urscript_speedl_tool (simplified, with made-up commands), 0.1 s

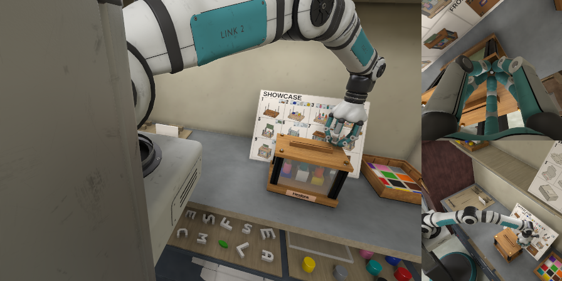R 479 305 629, 0 100 0, -25 0 -97, 14, tips 0 -16 146, 14 -5 146, 8 12 145, -9 12 146, -15 -5 145. Base. Camera 486, 3 46 89, 100 -6 0

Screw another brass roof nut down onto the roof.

speedl(in_tool([-0.003, 0.002, -0.003, -0.03, -0.02, -1.92]), a=5)
rq_move(222)
set_thumb([0.000, -0.007, 0.010])
set_index([0.010, -0.003, -0.001])
set_middle([0.000, 0.000, 0.000])
set_ring([-0.006, 0.003, 0.009])
set_little([0.000, 0.000, 0.000])
set_base([0.000, 0.000, 0.00])
